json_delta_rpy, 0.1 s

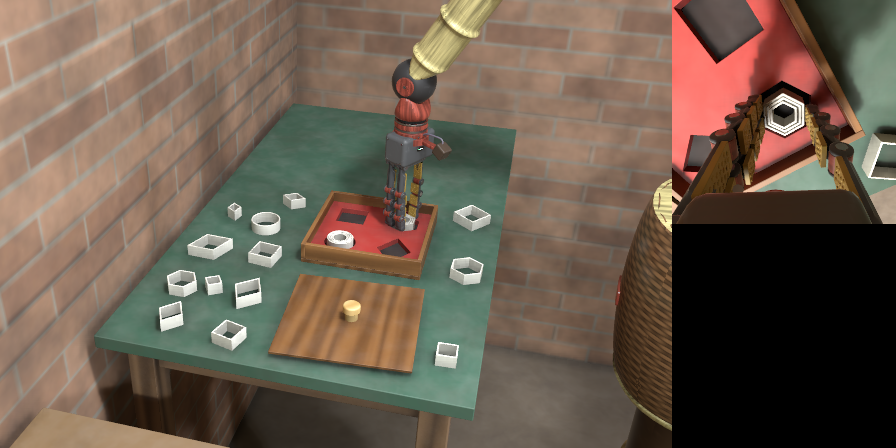R 623 -101 843, 0 0 -100, -39 -92 0, 44. Base. Camera 269 1236 1601, 30 -81 -50, -93 -36 2

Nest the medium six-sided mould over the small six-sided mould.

{"arm": {"grip": 0.43}}
